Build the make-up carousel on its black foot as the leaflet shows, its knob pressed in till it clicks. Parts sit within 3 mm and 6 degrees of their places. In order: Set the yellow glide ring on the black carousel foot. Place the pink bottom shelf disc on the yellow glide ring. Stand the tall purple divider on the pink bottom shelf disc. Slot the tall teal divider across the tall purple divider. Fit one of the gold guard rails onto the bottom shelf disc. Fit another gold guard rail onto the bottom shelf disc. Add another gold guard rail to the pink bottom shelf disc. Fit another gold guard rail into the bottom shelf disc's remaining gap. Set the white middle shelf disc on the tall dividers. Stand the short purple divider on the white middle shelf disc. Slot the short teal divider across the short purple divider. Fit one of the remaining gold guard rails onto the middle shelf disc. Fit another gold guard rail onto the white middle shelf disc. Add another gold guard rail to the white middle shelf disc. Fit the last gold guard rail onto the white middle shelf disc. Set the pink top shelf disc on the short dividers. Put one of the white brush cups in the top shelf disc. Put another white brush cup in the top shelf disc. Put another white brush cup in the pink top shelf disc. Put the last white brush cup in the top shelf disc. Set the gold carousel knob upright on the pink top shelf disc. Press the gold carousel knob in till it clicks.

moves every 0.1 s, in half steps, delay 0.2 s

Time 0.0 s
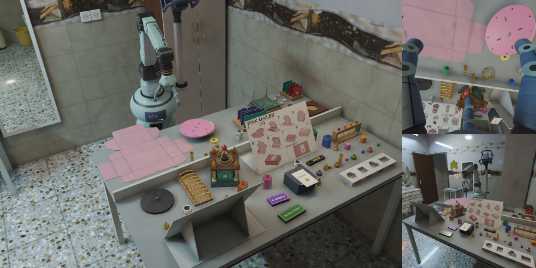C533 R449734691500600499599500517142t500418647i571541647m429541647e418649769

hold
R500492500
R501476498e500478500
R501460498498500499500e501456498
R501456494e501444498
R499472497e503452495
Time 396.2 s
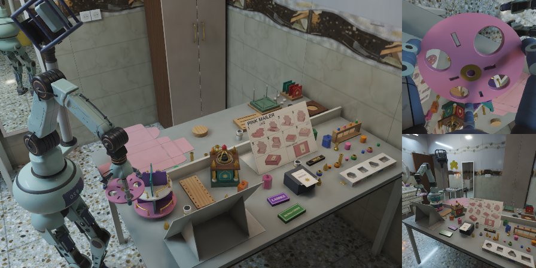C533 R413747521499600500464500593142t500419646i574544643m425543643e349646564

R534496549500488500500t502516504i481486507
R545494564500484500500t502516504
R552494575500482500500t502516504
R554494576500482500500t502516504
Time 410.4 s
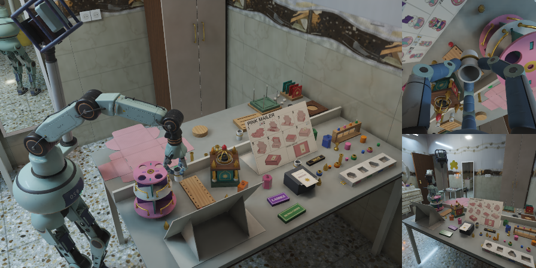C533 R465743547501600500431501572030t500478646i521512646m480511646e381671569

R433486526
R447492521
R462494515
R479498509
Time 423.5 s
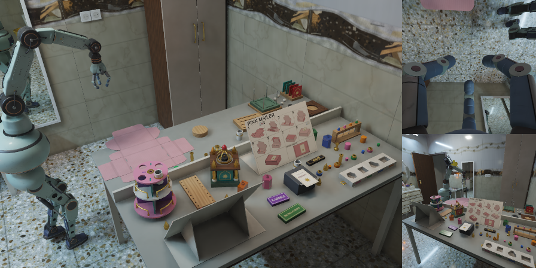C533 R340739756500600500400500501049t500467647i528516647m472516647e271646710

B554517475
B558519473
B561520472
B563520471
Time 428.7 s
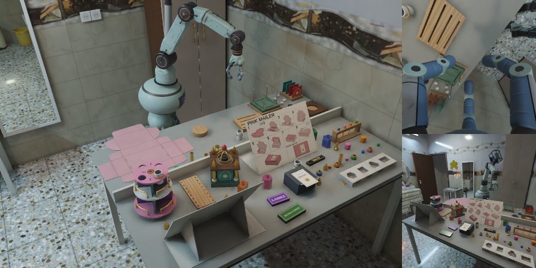C533 R551740764499600500451499587049t500467647i528516647m472516647e478646801

hold
hold
R500516479500502500500
R498532458500506500500
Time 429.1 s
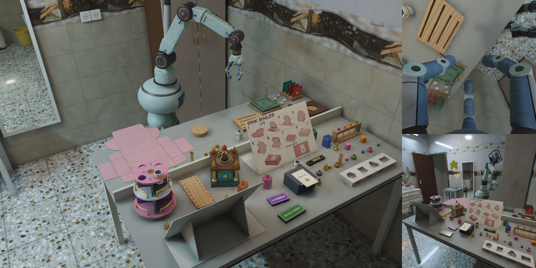C533 R550739765500600500451500587049t500467647i528516647m472516647e477646802

R499546436500510500500
R499558419500512500500
R499568408500512500500
R499572403498512499500
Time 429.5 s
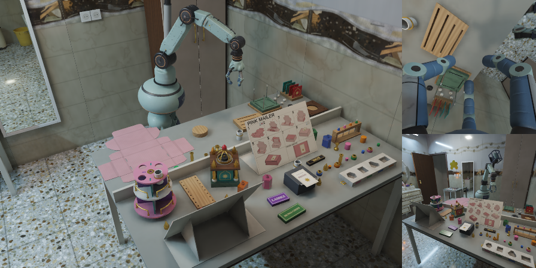C533 R550747754499600500455499589049t500467647i528516647m472516647e481650797

R499570403498512499500
R498570405498514499500
R499572403498514499500
R499568408498512499500
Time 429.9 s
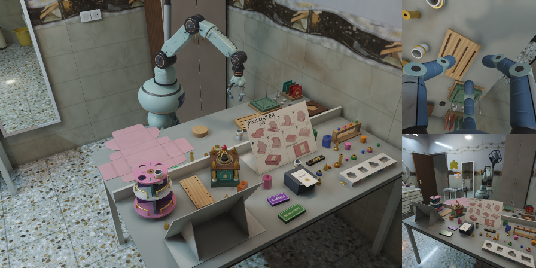C533 R550762733499600501464499593049t500467647i528516647m472516647e489661783

R498562417498512499500
R499552428498510499500
R500544438498508499500
R500540447498506499500
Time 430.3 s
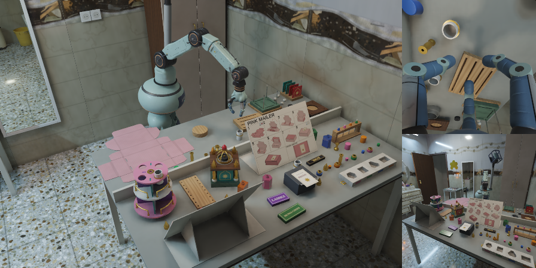C533 R550777714499600501473499596049t500467647i528516647m472516647e494676770

R500530459498506499500
R501522469
R501512482498502499500
hold
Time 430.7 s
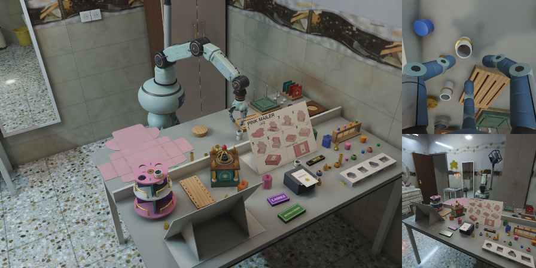C533 R550784703500600501478499597049t500467647i528516647m472516647e495688762

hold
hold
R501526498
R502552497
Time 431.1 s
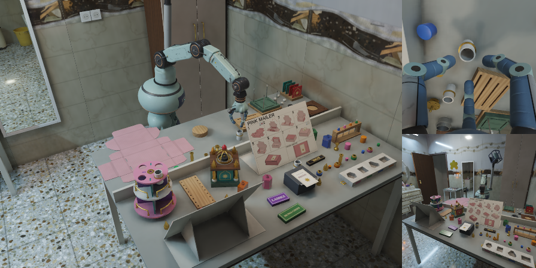C533 R550785701500600500478500598049t500467647i528516647m472516647e496690760

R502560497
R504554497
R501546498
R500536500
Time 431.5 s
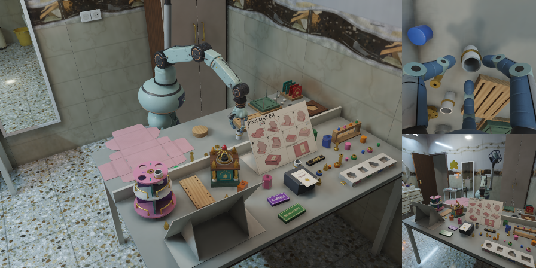C533 R551796701500600500478500598049t500467647i528516647m472516647e497696759

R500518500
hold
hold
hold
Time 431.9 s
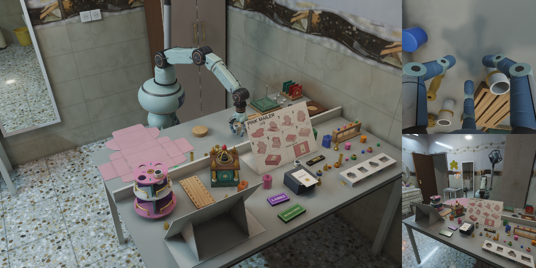C533 R551802701500600500478500598049t500467647i528516647m472516647e498701758

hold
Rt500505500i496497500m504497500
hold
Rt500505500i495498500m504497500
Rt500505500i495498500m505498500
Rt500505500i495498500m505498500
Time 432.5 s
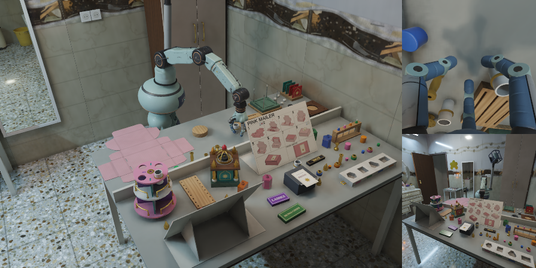C533 R551802701500600500478500598042t500471647i526514647m475514647e498700758

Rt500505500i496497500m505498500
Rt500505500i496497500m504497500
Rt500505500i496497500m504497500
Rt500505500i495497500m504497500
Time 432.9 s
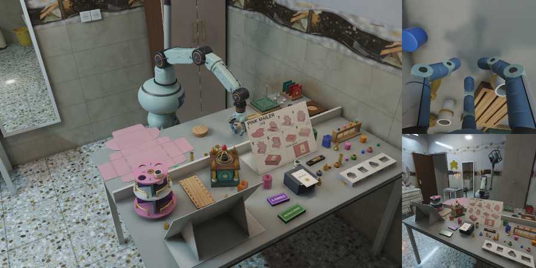C533 R551802701500600500478500598031t500477647i520512647m480512647e498700758

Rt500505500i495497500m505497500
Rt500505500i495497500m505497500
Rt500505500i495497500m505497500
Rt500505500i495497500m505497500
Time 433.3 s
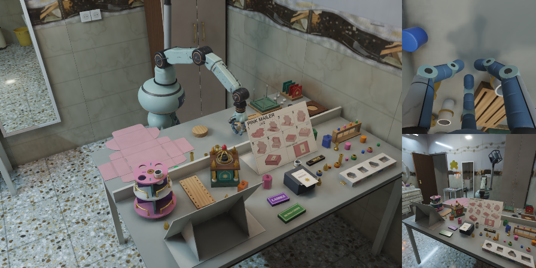C533 R551802701500600500478500598019t500483647i515508647m485509647e498700758

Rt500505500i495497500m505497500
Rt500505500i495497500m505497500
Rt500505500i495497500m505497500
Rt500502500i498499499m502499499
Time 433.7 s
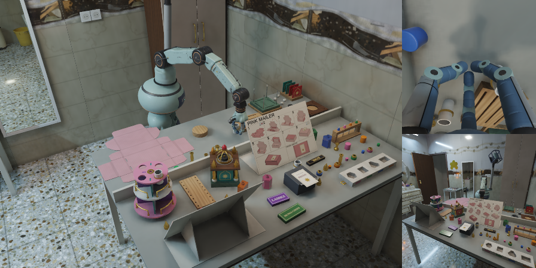C533 R551802701500600500478500598006t500490647i510505647m490505647e498700758

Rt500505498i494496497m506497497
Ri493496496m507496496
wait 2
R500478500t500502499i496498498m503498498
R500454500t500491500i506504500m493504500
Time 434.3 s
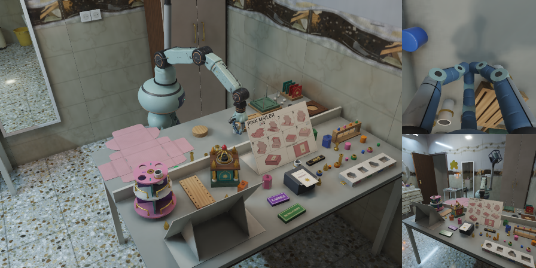C533 R551802701500600500478500598000t500493647i507504647m494504647e498700758

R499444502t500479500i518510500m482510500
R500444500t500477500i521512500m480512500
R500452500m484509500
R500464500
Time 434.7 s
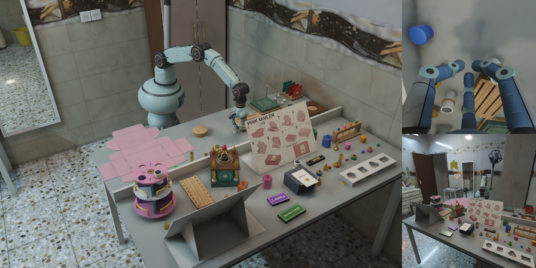C533 R551792701500600500478500598023t500479647i516509647m484509647e497695759

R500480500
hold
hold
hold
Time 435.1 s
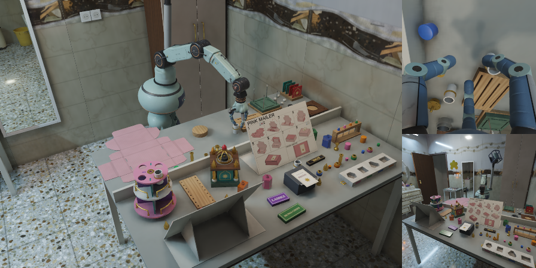C533 R551786701500600500478500598048t500468647i528516647m472516647e496691760

R500500500
R498500503500508500500
R497500510500522500500
R496500519500538500500
R495500525500552500500
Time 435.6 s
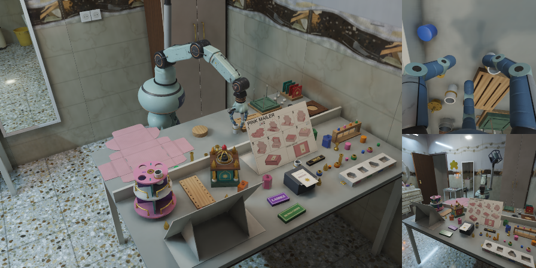C533 R550786701500600500483500599049t500468647i528516647m472516647e496691760

R495498529500560500500
R495500534502566501500
R494500536501568503500
R493500533499568502500
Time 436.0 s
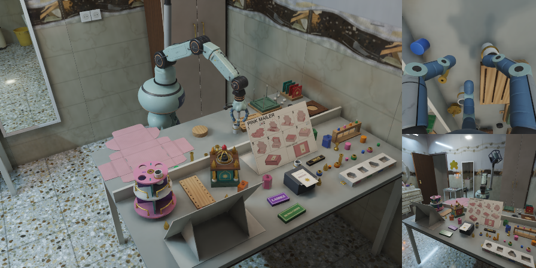C533 R549786707500600500523500597049t500468647i528516647m472516647e495686763

R495498529500564500500
R494498527500556500500
R495500522500548500500
R495500520500542500500
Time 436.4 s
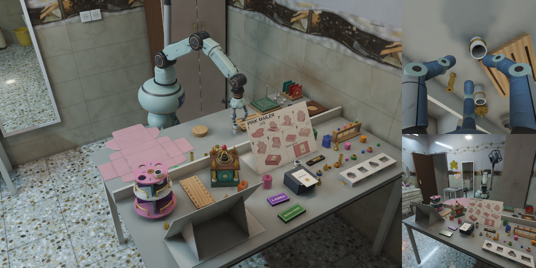C533 R548786714500600500567500574049t500468647i528516647m472516647e495680767

R497500517502534501500
R497500514502526501500
R500500509500516500500
R500500504500508500500
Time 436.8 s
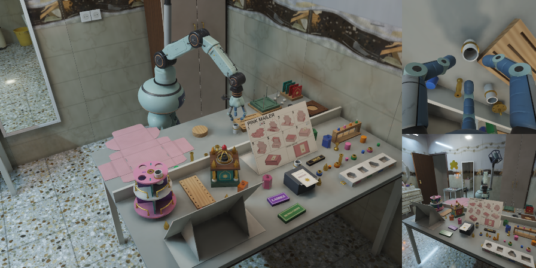C533 R547786718500600500586500551049t500468647i528516647m472516647e494677769

R500500500
hold
hold
R498526499500498500500
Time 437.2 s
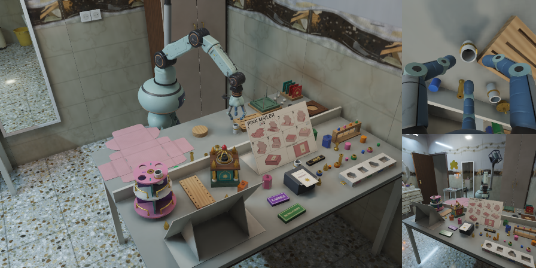C533 R547786719500600500589500546049t500468647i528516647m472516647e494676770

R499550497
R501560498
R501556498
R500546500
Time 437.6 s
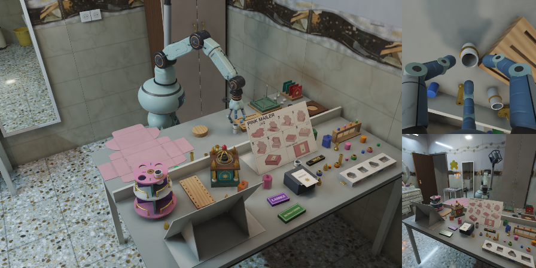C533 R547793718500600500588500547049t500468647i528516647m472516647e495680768

R500534500
R500516500
hold
R500500500
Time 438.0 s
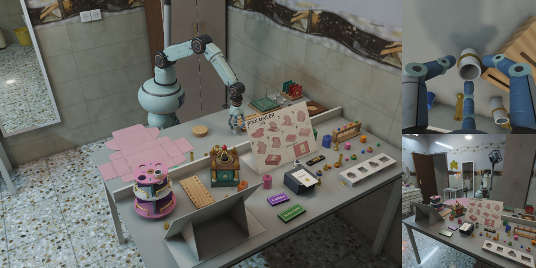C533 R547802718500600500588500547049t500468647i528516647m472516647e498686766

hold
Rt500506500i494497500m505497500
hold
Rt500506500m505497500
Rt500506500i494497500m505497500
Rt500506500i494497500m505497500
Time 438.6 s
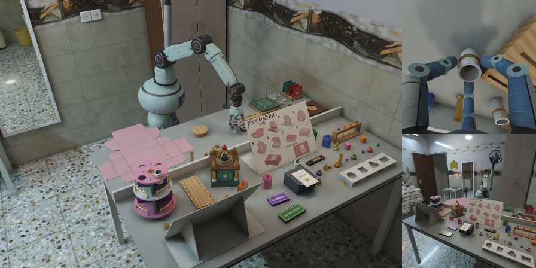C533 R547802718500600500588500547041t500472647i524514647m475514647e498686766

Rt500504500i497498500m505497500
Rt500503499i496497498m503499499
Rt500507496i490494495m508496496
Rt500510496i488492494m511494495
hold
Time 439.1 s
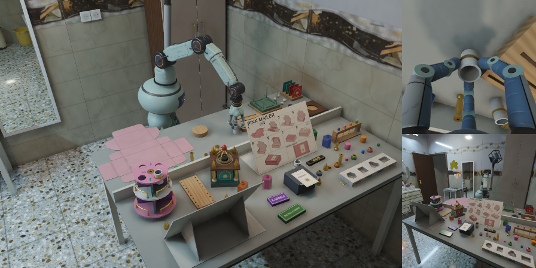C533 R547802718500600500588500547032t500477648i521513648m479512648e498686766

hold
hold
R500474500
R500442500
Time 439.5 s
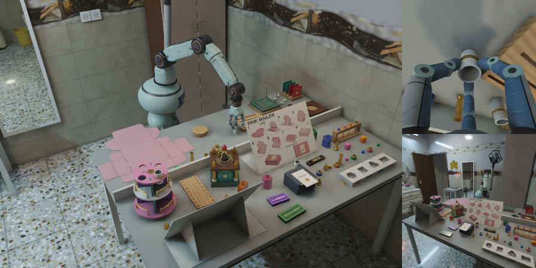C533 R547802718500600500588500547030t500478647i520512647m480512647e498686766

R500414500
R497396501
R489384503499502502500
R477378503499504502500
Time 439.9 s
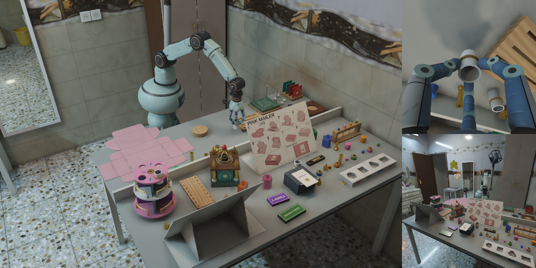C533 R547791718500600500588500547030t500478647i520512647m480512647e495679768

R455384507502506501500t500510495i487491493m512493494
R438390509502506501500t500511495i485490493m513493494
R430398511500506500500t500512495i485490492m514492493
R431404512500506500500
